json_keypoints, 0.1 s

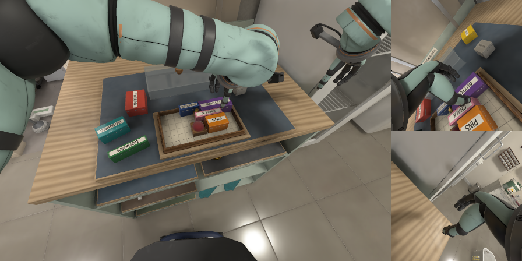R 574 -422 115, 0 0 -100, 29 -96 0, 52, tips 12 7 105, 17 71 105, 4 72 106. L 559 -97 88, -1 3 -100, -98 -22 0, 48, tips 13 -8 104, 18 -68 105, 3 -69 105. Base. Head -3 39. Camera 236 -7 403, 55 -4 -84, -5 -100 2
{"right": {"points": [573.6, -421.6, 234.7, 563.3, -387.1, 114.6, 584.0, -456.2, 114.7], "thumb": [12.3, 6.8, 104.6], "index": [17.5, 71.5, 105.0], "middle": [3.9, 71.7, 105.5]}, "left": {"points": [560.1, -101.1, 207.9, 525.9, -104.8, 88.0, 592.4, -90.0, 87.9], "thumb": [12.9, -8.1, 104.3], "index": [17.8, -68.5, 105.5], "middle": [3.1, -69.2, 105.4]}, "base": [0.0, 0.0, 0.000], "head": [-0.057, 0.677]}

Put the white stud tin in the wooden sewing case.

{"right": {"points": [573.6, -421.2, 234.8, 563.3, -386.6, 114.7, 584.1, -456.1, 114.8], "thumb": [12.3, 6.6, 104.6], "index": [17.4, 71.7, 105.0], "middle": [3.9, 71.9, 105.5]}, "left": {"points": [553.0, -71.9, 227.3, 518.8, -76.4, 107.5, 584.9, -61.7, 107.2], "thumb": [12.7, -8.9, 104.7], "index": [17.7, -68.8, 105.5], "middle": [3.2, -69.4, 105.4]}, "base": [-0.1, -0.1, 0.000]}
